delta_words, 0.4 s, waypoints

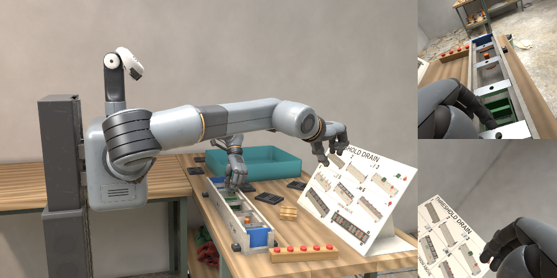R 319 236 878, 38 87 32, 67 -50 56, 31, tips 17 23 124, 26 71 124, 6 70 124, -13 40 66. L 86 485 1304, -24 97 -8, -44 -4 90, 9, tips 17 -27 124, 25 -60 125, 6 -45 66, -14 -43 58. Base. Camera 565, 0 21 98, 100 0 0

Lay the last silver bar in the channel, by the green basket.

R right 0t500500500i499499500m500500500r500500500 L down 10 close 9t502492498i499508498m500500500r500500500 B500500500
